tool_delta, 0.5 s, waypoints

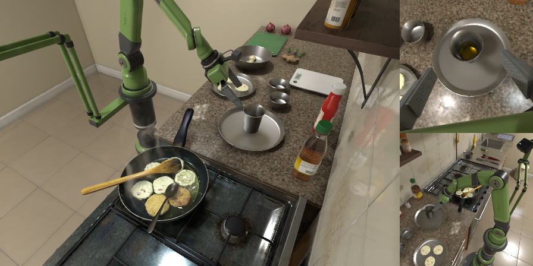R 125 492 696, 62 78 -6, -11 0 -99, 104. Camera 1561, -1 70 71, 100 1 0

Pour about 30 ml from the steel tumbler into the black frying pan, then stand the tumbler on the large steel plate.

R500500498500500500500
